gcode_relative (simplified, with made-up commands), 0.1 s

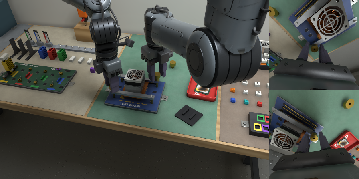R 321 -67 68, 0 0 -100, 71 -70 0, 35. L 233 70 68, 0 0 -100, -70 -71 0, 35. Base. Camera -335 -205 608, 70 24 -67, 28 -96 -6

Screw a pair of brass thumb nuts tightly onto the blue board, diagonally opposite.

T1 G91 G1 X0.2 Y0.8 Z-0.2 A0.0 B0.0 C11.3 S34.5
T2 G91 G1 X-0.4 Y-0.4 Z-0.2 A0.0 B0.0 C11.4 S34.5
